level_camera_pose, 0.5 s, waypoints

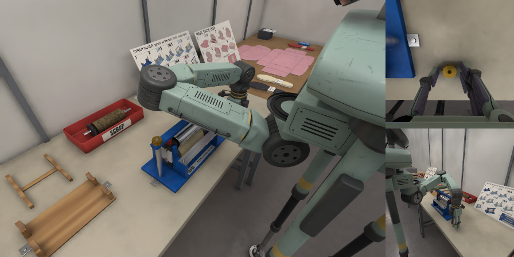R 191 564 699, 0 100 0, 60 1 80, 46. Base. Camera 1385, 2 65 76, 100 -3 0
R548641425500600500560501580046 B500500500

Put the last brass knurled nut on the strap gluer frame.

R548641425500600500560500580020
